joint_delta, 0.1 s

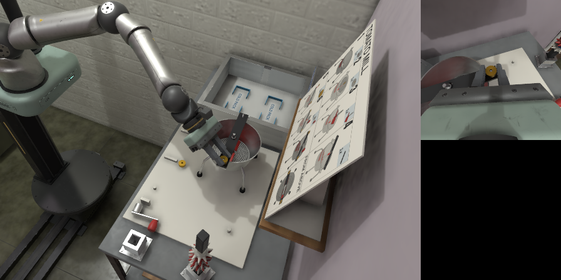R joints -31 73 -69 74 -73 -29 -50, 853 -67 184, 79 -20 -58, -24 -97 0, 25. Torso joints 582. Base. Camera 965 -589 918, -18 60 -78, 93 37 7

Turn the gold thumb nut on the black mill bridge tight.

R497500502503506505502513 B500500500
